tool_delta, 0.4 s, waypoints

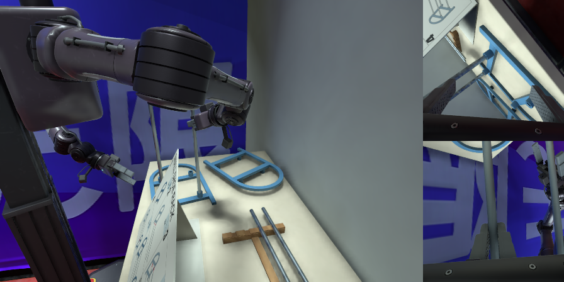R -76 262 754, -64 37 67, -72 1 -69, 11. L -331 478 766, 86 48 -18, -27 71 65, 110. Base. Camera 579, -2 40 91, 100 5 0

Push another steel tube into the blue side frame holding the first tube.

R509500502501502501489 L499500501500500500500 B500500500
